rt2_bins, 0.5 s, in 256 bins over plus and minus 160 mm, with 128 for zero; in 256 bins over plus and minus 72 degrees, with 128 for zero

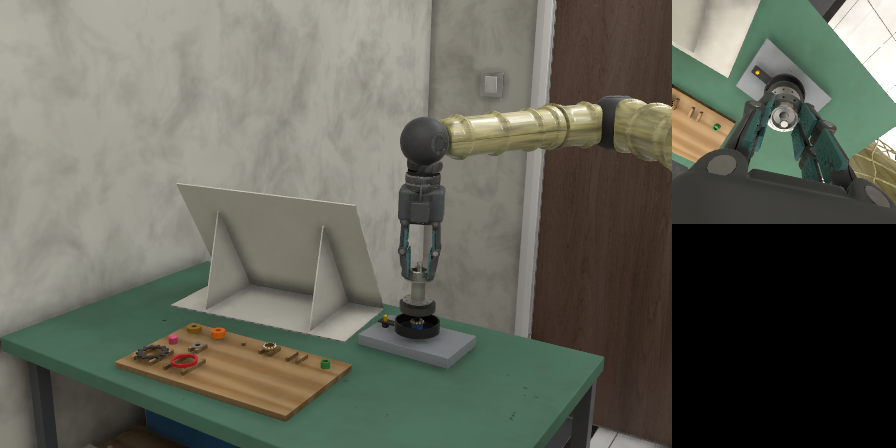R 504 -492 165, 1 0 -100, -99 15 -1, 35. Base. Camera 602 861 614, 4 -96 -27, -100 -4 0

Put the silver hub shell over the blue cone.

0 128 128 106 128 128 128 191 128 128 128
